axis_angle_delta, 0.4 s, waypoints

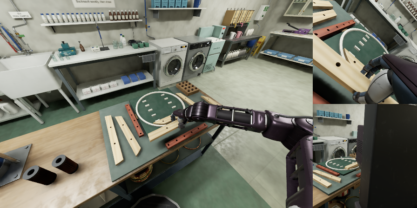R 492 -66 116, 0 0 -100, 83 56 0, 35, tips 12 15 104, 21 63 106, 5 63 105, -8 34 48, -18 34 44. Base. Head 6 43. Camera 137 9 582, 73 7 -68, 10 -99 0

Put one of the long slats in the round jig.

position: 0.0 -0.1 0.0; gripper: 2.1; thumb: 0.1 1.6 -0.4; index: -0.2 -0.8 -0.2; middle: 0.0 -0.8 -0.2; ring: 0.0 0.0 0.0; little: 0.0 0.1 -0.1
base: 0.4 -0.1 0.9
